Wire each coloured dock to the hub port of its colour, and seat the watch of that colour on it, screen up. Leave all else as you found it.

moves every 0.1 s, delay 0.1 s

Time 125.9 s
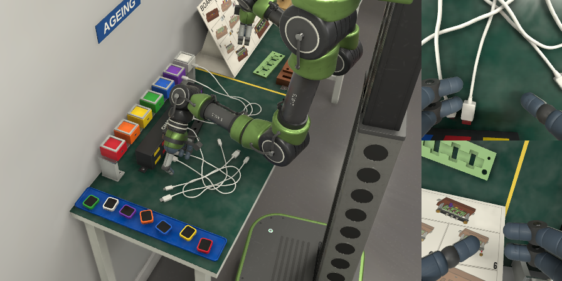C545 R529778651492600501487500401022t500480630i512519631m488519630e598742582 L474813533501600501452502412060t500539638i512462639m488462639e546743493

L497508496
L496503493
L494501490
L492501488
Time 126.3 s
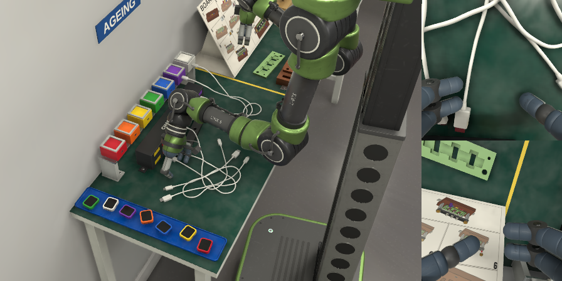C545 R529777651492600501487500401022t500480630i512519631m488519630e598742582 L472815532501600501452502412059t500538637i512462639m488462639e546743493

L492501486
L492501486t500503501
L494501487
R501499499 L496500490t500504501
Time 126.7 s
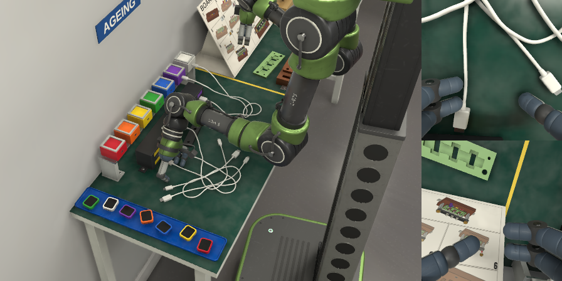C545 R529778651492600501487500401022t500480630i512519631m488519630e598742582 L470815528501600501452502412058t500537637i512462639m488462639e546743492

hold
L500495497t500494493i500508492m500508492
L502487500t500490492i500512492m500512492
L503484505t500489493i500511493m500511493
